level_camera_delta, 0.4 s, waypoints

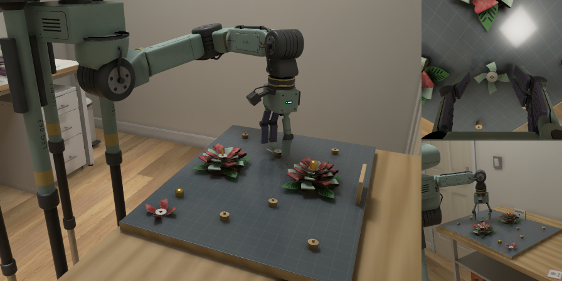R 166 391 911, 0 100 0, -34 0 94, 77. Base. Camera 449, 0 39 92, 100 0 0

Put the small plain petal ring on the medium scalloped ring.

R500500500500500500481 B500500500
